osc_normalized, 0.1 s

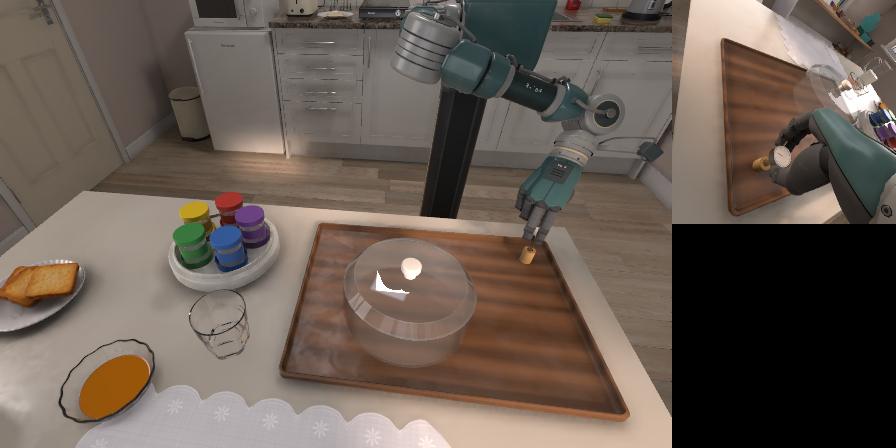R 524 68 84, 1 -1 -100, 81 -59 1, 25, tips 15 28 124, 24 67 125, 6 68 125, -10 40 59, -21 39 54. Base. Camera 1086 -240 529, -76 -12 -63, -14 99 -2

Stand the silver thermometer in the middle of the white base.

[0.000, 0.000, 0.031, 0.000, 0.000, 0.000, 0.80, 0.000, 0.000, 0.000, 0.000, 0.000, 0.000, 0.000, 0.000, 0.000, 0.000, 0.000, 0.000, 0.000, 0.000, 0.000, 0.000, 0.000, 0.000]
